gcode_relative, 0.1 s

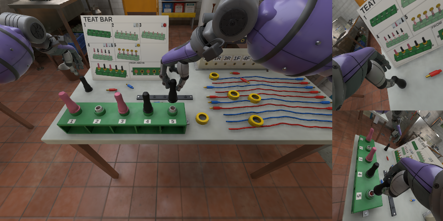R 501 -23 987, 1 1 -100, 53 85 1, 17, tips 15 31 125, 24 63 125, 6 63 125, -10 40 65. L 697 397 919, -1 0 -100, -99 -13 1, 32, tips 15 -23 125, 23 -70 125, 6 -71 125, -10 -40 66. Base. Head 0 50. Camera 181 0 1244, 64 0 -77, 0 -100 0

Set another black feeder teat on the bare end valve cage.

T1 G91 G1 X-1.0 Y-0.4 Z0.6 A0.0 B0.0 C0.0 S2.1
T2 G91 G1 X0.0 Y0.0 Z0.0 A0.0 B0.0 C0.0 S32.1
